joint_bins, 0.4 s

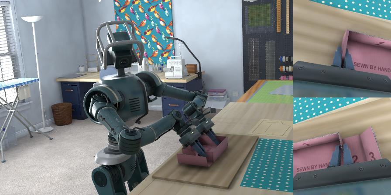R joints 69 37 -83 121 -147 89 83, 486 -108 47, 65 -2 -76, -2 -100 0, 9. L joints 66 37 -81 121 -150 87 81, 483 99 35, 65 -2 -76, -2 -100 2, 6. Torso joints 485. Base. Camera 993 -1512 639, -47 86 -21, 88 47 -8

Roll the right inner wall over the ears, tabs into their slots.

132 130 132 130 140 128 127 33 128 128 128 128 128 128 128 0 128 128 128 128
